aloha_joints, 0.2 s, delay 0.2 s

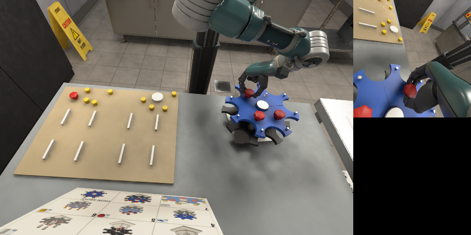R joints 90 14 -108 94 111 -96 -137, 408 3 157, 8 4 -100, -82 -57 -9, 29, tips 15 23 124, 24 65 125, 6 68 125, -10 40 66, -21 39 59. Torso joints 822. Base. Camera 808 -357 611, -58 13 -81, 17 98 4
[1.579, 0.244, -1.884, 1.646, 1.931, -1.671, -2.385, 0.30, 0.015, 0.023, 0.124, 0.024, 0.065, 0.125, 0.006, 0.068, 0.125, -0.010, 0.040, 0.066, -0.021, 0.039, 0.059, 0.822, 0.000, 0.000, 0.000]

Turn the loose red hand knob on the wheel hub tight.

[1.552, 0.413, -1.848, 1.670, 2.083, -1.367, -1.766, 0.12, 0.016, 0.041, 0.120, 0.022, 0.056, 0.122, 0.006, 0.057, 0.121, -0.010, 0.040, 0.061, -0.020, 0.039, 0.055, 0.823, 0.000, 0.000, 0.000]
